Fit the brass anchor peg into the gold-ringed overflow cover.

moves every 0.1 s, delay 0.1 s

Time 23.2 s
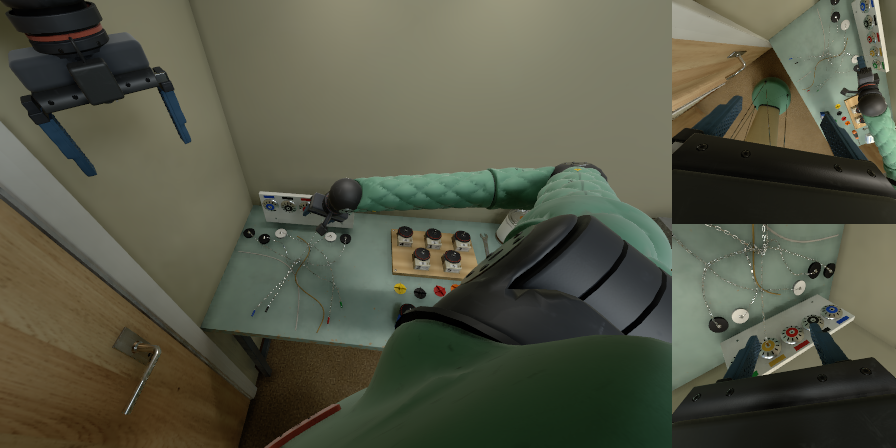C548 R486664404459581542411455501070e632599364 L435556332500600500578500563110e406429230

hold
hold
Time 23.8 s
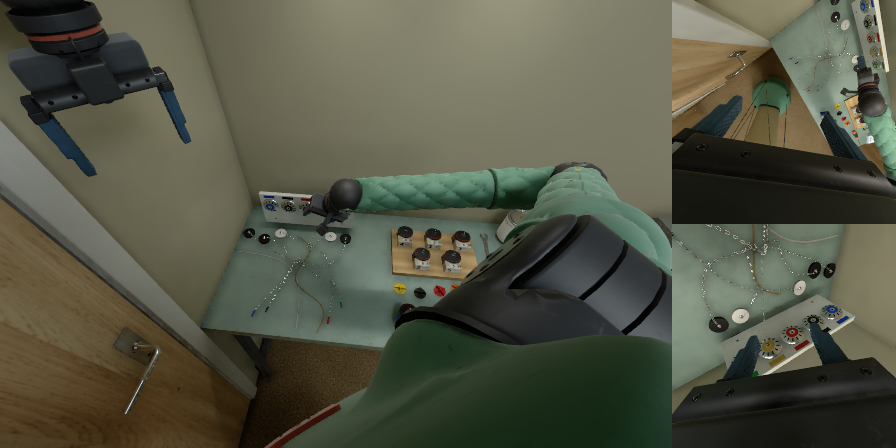C548 R486664404459581542411455501070e632599364 L435556332500600500578500563110e406429230

hold
hold
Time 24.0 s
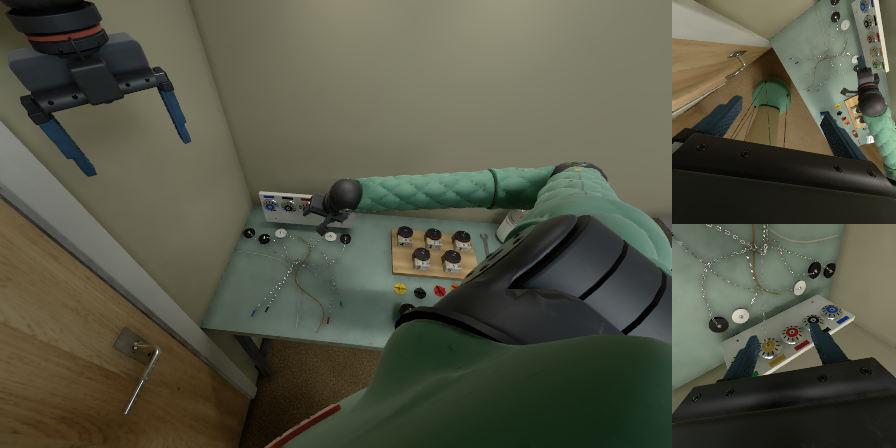C548 R486664404459581542411455501070e632599364 L435556332500600500578500563110e406429230

hold
hold
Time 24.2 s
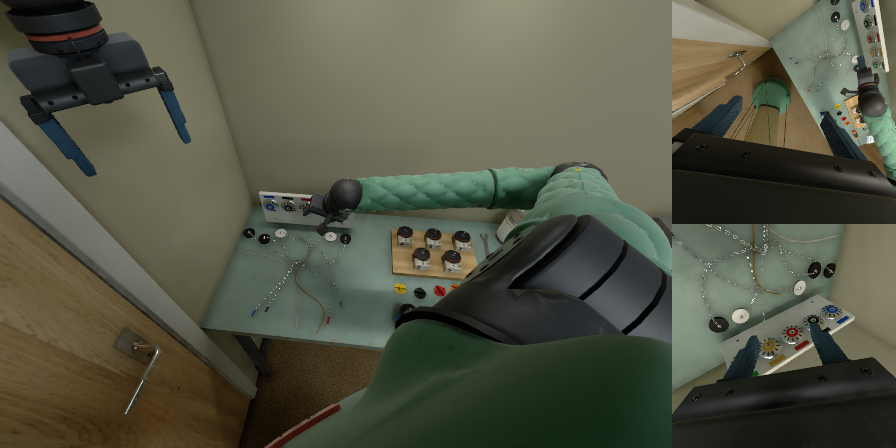C548 R486664404459581542411455501070e632599364 L435556332500600500578500563110e406429230

done
